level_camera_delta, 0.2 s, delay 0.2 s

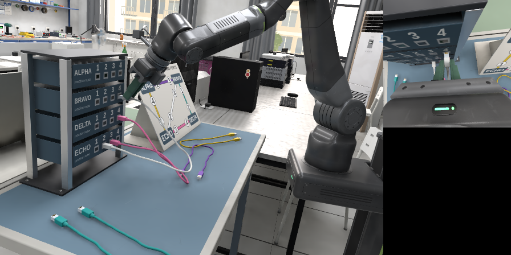R -156 191 880, -53 82 19, 35 1 94, 13. Camera 414, 3 29 96, 99 -11 0

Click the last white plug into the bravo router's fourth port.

R492498503500500500487
